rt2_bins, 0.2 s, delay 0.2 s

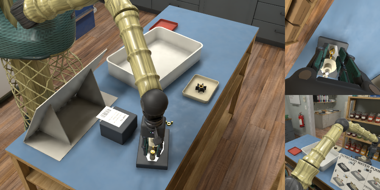R 735 -770 92, 0 1 -100, -100 0 0, 34. Base. Camera 799 -1484 989, -11 74 -67, 99 14 0

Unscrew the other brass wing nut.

0 128 128 128 128 128 129 255 128 128 128
